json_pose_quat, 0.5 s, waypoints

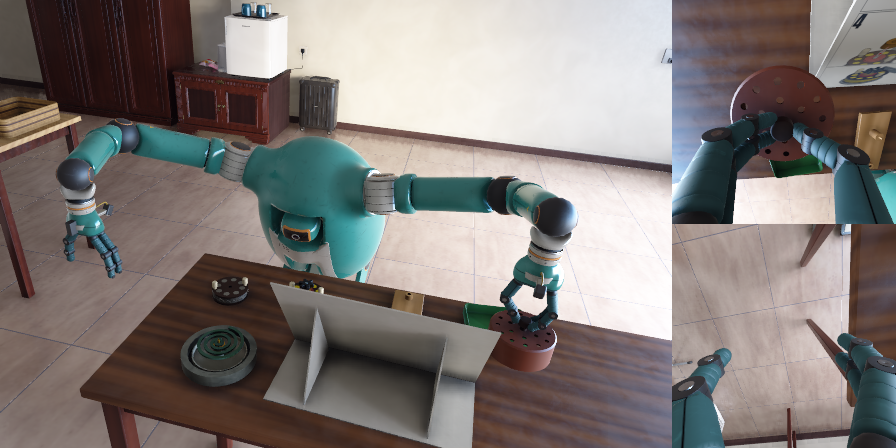R 559 -352 938, 0 -2 -100, -3 100 -2, 117, tips 0 -68 145, 12 66 147, -12 66 147. L 400 635 1005, 0 0 -100, 0 -100 0, 15, tips 0 16 144, 12 -15 145, -12 -16 146. Base. Camera 1297 549 1633, -82 -31 -47, -38 92 6
{"right": {"position": [0.559, -0.352, 0.938], "rotation": [0.000, 0.013, -1.000, 0.008], "gripper": 0.117, "thumb": [0.000, -0.068, 0.145], "index": [0.012, 0.066, 0.147], "middle": [-0.012, 0.066, 0.147]}, "left": {"position": [0.400, 0.635, 1.005], "rotation": [0.001, -1.000, -0.002, -0.001], "gripper": 0.015, "thumb": [0.000, 0.016, 0.144], "index": [0.012, -0.015, 0.145], "middle": [-0.012, -0.016, 0.146]}, "base": [0.000, 0.000, 0.000]}

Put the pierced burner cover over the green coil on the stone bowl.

{"right": {"position": [0.558, -0.352, 0.938], "index": [0.012, 0.067, 0.147], "middle": [-0.012, 0.067, 0.147]}, "left": {"position": [0.365, 0.512, 1.014], "rotation": [0.000, -1.000, -0.002, 0.001], "gripper": 0.000, "thumb": [0.000, -0.001, 0.136], "index": [0.012, -0.001, 0.140], "middle": [-0.012, -0.001, 0.140]}}
